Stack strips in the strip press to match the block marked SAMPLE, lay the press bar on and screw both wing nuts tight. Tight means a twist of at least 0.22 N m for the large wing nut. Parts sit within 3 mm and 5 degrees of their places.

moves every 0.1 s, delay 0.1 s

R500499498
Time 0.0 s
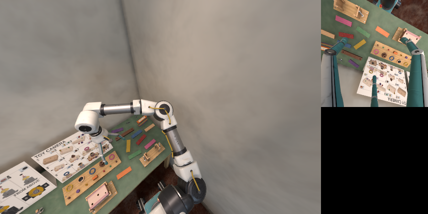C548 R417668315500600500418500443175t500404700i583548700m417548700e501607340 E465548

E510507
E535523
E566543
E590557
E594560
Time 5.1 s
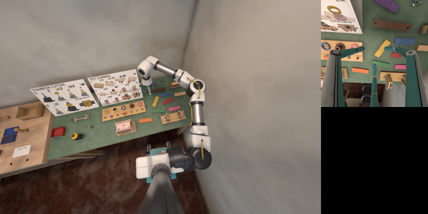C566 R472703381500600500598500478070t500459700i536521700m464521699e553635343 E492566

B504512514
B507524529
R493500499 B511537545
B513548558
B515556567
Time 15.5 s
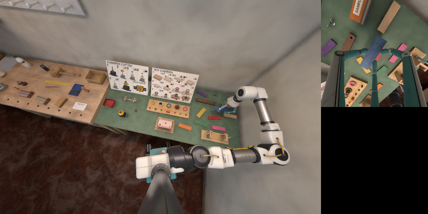C566 R633711338500600501481501402041t500470699i522514698m478514698e641647248 E492566

R499496423
R499499424500501500500e483505427
R498499424e477506427
R498500425500501500500e471507426
R499504428e467507431
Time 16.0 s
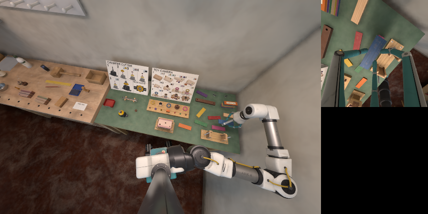C566 R633709306500600502479502402042t500470699i522514698m478513698e635650217 E492566

R499508436e466508439
R498517456e474509458
R498523476e484508476
R499521492
R500513499
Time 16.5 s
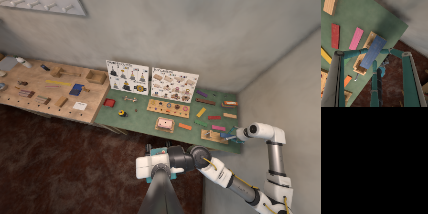C566 R633714282500600502479502402041t500470699i521513698m478513698e623652193 E492566

Rt500508499i493500499m507493498
R499500501500501500500t500506499m509493498
Rt500506499
Rm509493498
R499499500
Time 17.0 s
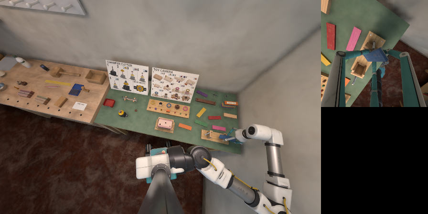C566 R633717281500600502478502402033t500476699i515509697m476513699e622652192 E492566

hold
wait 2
Rt500505499m509492497
R499499502
hold
hold
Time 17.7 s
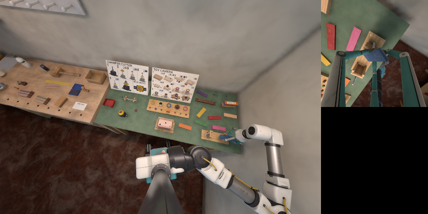C566 R633717281500600502478502402033t500476699i515509697m477514699e622652192 E492566

hold
hold
R499494500m509493497
R499488500
R499481500
